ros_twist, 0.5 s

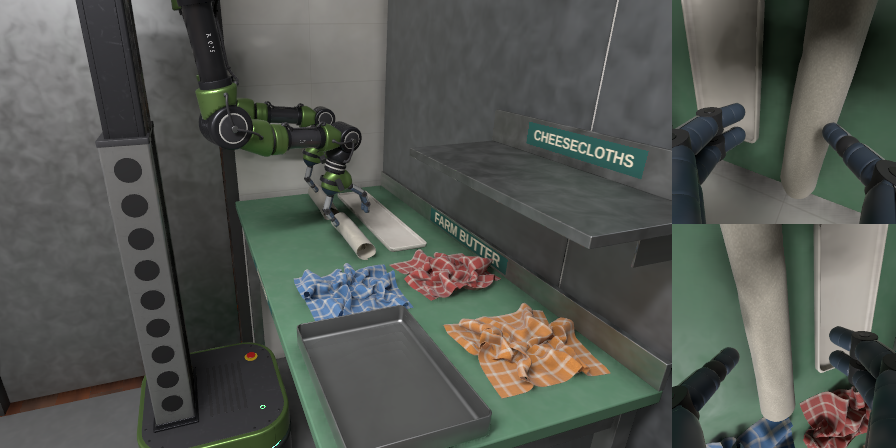R 462 -116 892, 38 0 -93, 93 -1 38, 79, tips 0 -49 146, 12 47 147, -12 48 147. L 485 208 889, 33 0 -94, -94 -1 -33, 68, tips 0 43 146, 12 -42 147, -12 -42 147. Base. Camera 36 -1312 1393, 28 88 -39, 95 -31 -1

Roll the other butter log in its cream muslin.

right_twist: {linear: {x: 0.000, y: 0.000, z: 0.000}, angular: {x: 0.00, y: 0.00, z: 0.00}}
right_gripper: {position: 0.080}
right_thumb: {thumb_x: 0.000, thumb_y: 0.000, thumb_z: 0.000}
right_index: {index_x: 0.000, index_y: 0.000, index_z: 0.000}
right_middle: {middle_x: 0.000, middle_y: 0.000, middle_z: 0.000}
left_twist: {linear: {x: -0.026, y: -0.001, z: -0.006}, angular: {x: 0.01, y: -0.02, z: 0.00}}
left_gripper: {position: 0.080}
left_thumb: {thumb_x: 0.000, thumb_y: 0.011, thumb_z: 0.000}
left_index: {index_x: 0.000, index_y: -0.011, index_z: 0.000}
left_middle: {middle_x: 0.000, middle_y: -0.011, middle_z: 0.000}
cmd_vel: {linear: {x: 0.000, y: 0.000}, angular: {z: 0.000}}
